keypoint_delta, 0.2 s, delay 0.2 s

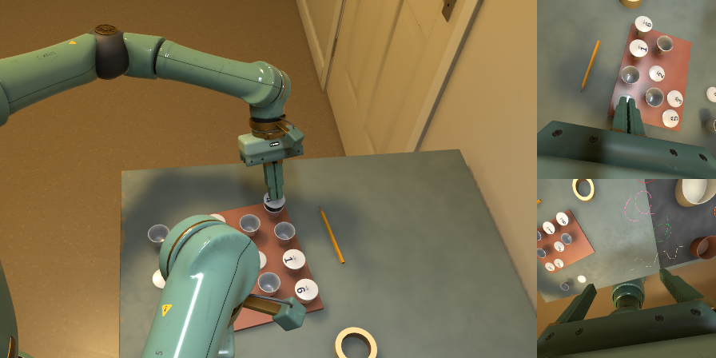R -19 670 261, 0 100 0, 8 0 -100, 110. L 80 873 653, 16 86 -47, -94 0 -33, 2. Camera 951, 6 79 62, 100 -8 0

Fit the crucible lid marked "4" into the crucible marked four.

R500500500 L500506500504499501496499498
